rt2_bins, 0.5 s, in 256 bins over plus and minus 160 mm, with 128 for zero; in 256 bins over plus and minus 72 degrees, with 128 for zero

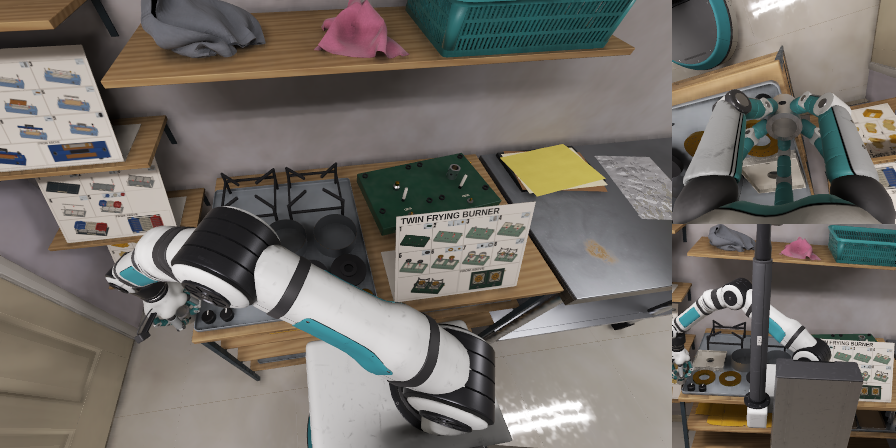R 346 572 95, 0 0 -100, 93 36 0, 35, tips 0 -26 145, 24 -8 146, 15 21 146, -15 21 146, -24 -8 146. Base. Camera 14 182 895, 59 -8 -81, -14 -99 0

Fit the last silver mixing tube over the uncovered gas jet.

0 158 52 137 127 128 131 222 128 128 128 128 128 128 128 128 128 128 128 128 128 128 128 128 128 128
